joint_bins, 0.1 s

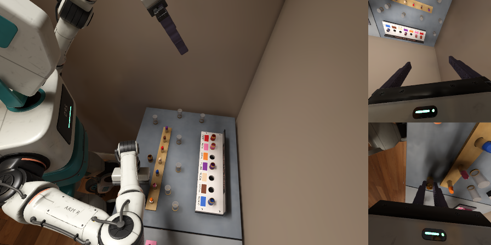R joints 100 40 -117 130 -91 94 12, 294 -251 35, -10 -41 -91, 97 -24 0, 23. L joints 139 -3 -85 35 98 -108 40, 533 39 549, 50 0 -87, 0 100 0, 128. Torso joints 317. Base. Camera 383 -514 858, 21 58 -79, 96 -28 5

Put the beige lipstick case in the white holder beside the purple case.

134 129 133 128 134 133 121 0 128 128 128 128 128 128 128 255 128 128 128 128
